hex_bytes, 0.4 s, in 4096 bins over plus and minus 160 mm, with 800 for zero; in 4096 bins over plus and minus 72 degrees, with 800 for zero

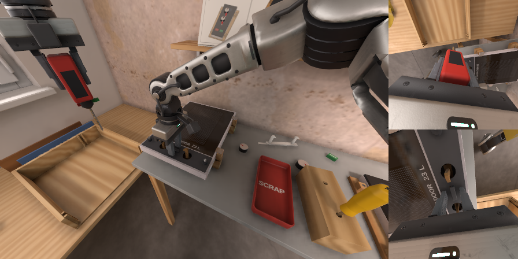R -66 331 296, 0 100 0, -45 0 -89, 30. L -302 117 326, 0 100 0, 76 0 65, 42. Base. Head 0 40. Camera 426, 0 64 76, 100 0 0

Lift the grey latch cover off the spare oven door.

800800800800800800FFF800800800800800800B5D800800800800800
